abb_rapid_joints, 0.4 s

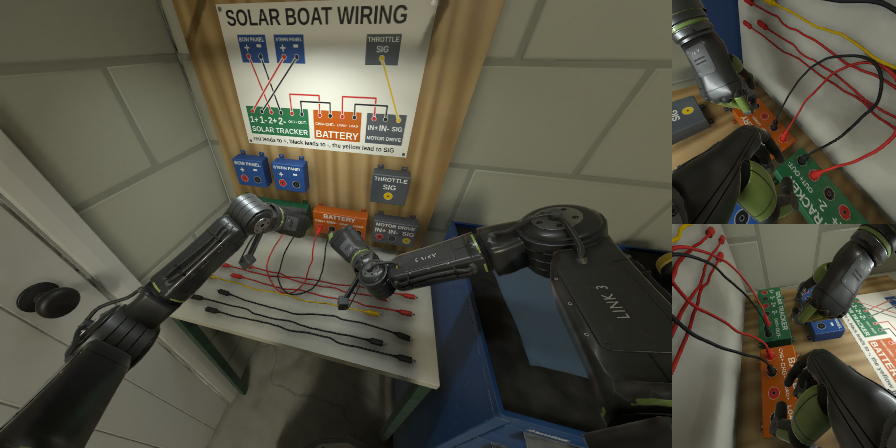R joints 91 25 -123 104 -10 -60 75, 595 -51 110, 77 -20 -61, 52 75 41, 11, tips 17 29 107, 18 65 108, 6 43 74, -10 40 66, -21 39 60. L joints 54 27 -47 97 38 -71 -67, 624 118 164, 81 28 -51, -6 91 42, 10, tips 18 -29 107, 18 -65 108, 6 -44 74, -10 -41 65, -21 -39 60. Torso joints 403. Base. Head -2 39. Camera 109 -3 583, 77 -3 -63, -3 -100 0
T_ROB_R: MoveAbsJ [91.1,25.4,-123.3,103.8,-10.0,-59.9,75.2], vmax, fine, tool0;
T_ROB_R: g_MoveTo 10.8;
T_ROB_R: Set_thumb [17.2,28.5,106.7];
T_ROB_R: Set_index [17.6,65.2,107.8];
T_ROB_R: Set_middle [6.0,43.4,73.8];
T_ROB_R: Set_ring [-10.0,40.3,66.0];
T_ROB_R: Set_little [-21.1,39.1,59.6];
T_ROB_L: MoveAbsJ [54.3,27.0,-46.5,97.5,38.4,-70.8,-67.4], vmax, fine, tool0;
T_ROB_L: g_MoveTo 10.5;
T_ROB_L: Set_thumb [17.7,-28.7,106.6];
T_ROB_L: Set_index [17.9,-64.6,107.9];
T_ROB_L: Set_middle [6.0,-43.8,73.7];
T_ROB_L: Set_ring [-9.8,-41.0,65.0];
T_ROB_L: Set_little [-21.5,-38.9,59.5];
Set_torso [403.0];
Set_base [0.0,0.0,0.0];
Set_head [-1.9,39.1];

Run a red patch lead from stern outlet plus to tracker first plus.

T_ROB_R: MoveAbsJ [90.9,23.5,-122.6,107.5,4.3,-76.1,72.4], vmax, fine, tool0;
T_ROB_R: g_MoveTo 11.1;
T_ROB_R: Set_thumb [17.1,28.5,106.7];
T_ROB_R: Set_index [17.6,64.8,107.7];
T_ROB_R: Set_middle [5.7,43.7,73.9];
T_ROB_R: Set_ring [-10.0,40.4,65.8];
T_ROB_R: Set_little [-20.8,39.2,59.6];
T_ROB_L: MoveAbsJ [49.0,27.0,-44.8,101.9,24.2,-72.9,-51.0], vmax, fine, tool0;
T_ROB_L: g_MoveTo 10.9;
T_ROB_L: Set_thumb [18.2,-28.7,106.4];
T_ROB_L: Set_index [17.8,-64.1,107.8];
T_ROB_L: Set_middle [5.7,-44.1,73.7];
T_ROB_L: Set_ring [-9.8,-40.0,65.7];
T_ROB_L: Set_little [-21.3,-39.0,59.3];
Set_torso [405.6];
Set_base [0.2,-0.1,0.0];
Set_head [-1.9,39.0];
